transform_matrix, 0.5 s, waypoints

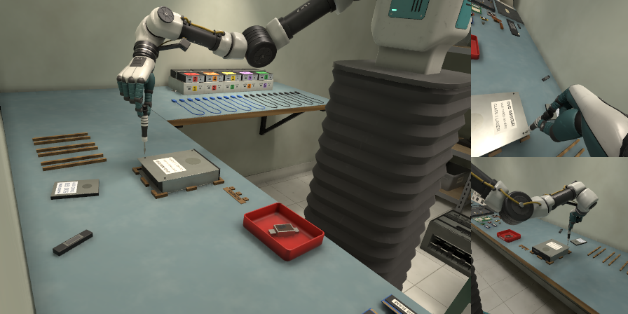R 556 -401 969, 5 14 -99, 79 60 12, 2, tips 22 36 125, 15 62 125, 6 43 66, -9 41 58, -20 38 54. Base. Camera 968 363 1226, -65 -65 -40, -73 67 9
matrix: -0.608 0.793 0.046 0.556 0.790 0.598 0.140 -0.401 0.084 0.121 -0.989 0.969; gripper: 0.002; thumb: 0.022 0.036 0.125; index: 0.015 0.062 0.125; middle: 0.006 0.043 0.066; ring: -0.009 0.041 0.058; little: -0.020 0.038 0.054
base: 0.000 0.000 0.000

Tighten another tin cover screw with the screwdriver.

matrix: -0.787 0.617 0.009 0.557 0.611 0.777 0.153 -0.400 0.088 0.126 -0.988 0.970; gripper: 0.000; thumb: 0.021 0.048 0.121; index: 0.017 0.050 0.122; ring: -0.010 0.041 0.058; little: -0.020 0.039 0.054
